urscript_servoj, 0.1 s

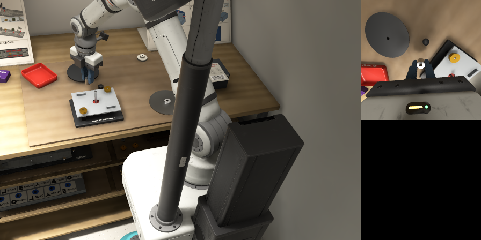R joints -26 38 99 0 44 79, 556 243 77, -1 -1 -100, -80 -60 1, 19. Torso joints 480. Base. Camera -540 402 981, 63 -33 -70, -34 -93 13
servoj([-0.4570, 0.6555, 1.7340, -0.0055, 0.7638, 1.3828])
rq_move(211)
set_torso([0.480])
set_base([0.000, 0.000, 0.0000])

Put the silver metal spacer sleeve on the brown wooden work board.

servoj([-0.4509, 0.7291, 1.7092, -0.0097, 0.7076, 1.4674])
rq_move(255)
